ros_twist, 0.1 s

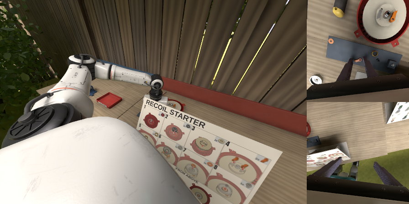R 418 -138 364, 0 0 -100, 0 -100 0, 128. L 383 416 26, -2 0 -100, 70 -71 -2, 41. Base. Head 54 39. Camera 120 69 519, 45 63 -63, 81 -59 0

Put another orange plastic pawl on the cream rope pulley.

right_twist: {linear: {x: 0.000, y: 0.000, z: 0.000}, angular: {x: 0.00, y: 0.00, z: 0.00}}
right_gripper: {position: 0.128}
left_twist: {linear: {x: 0.003, y: 0.001, z: -0.009}, angular: {x: 0.00, y: 0.00, z: 0.00}}
left_gripper: {position: 0.041}
cmd_vel: {linear: {x: 0.000, y: 0.000}, angular: {z: 0.00}}
head: {pan: 0.00, tilt: 0.00}
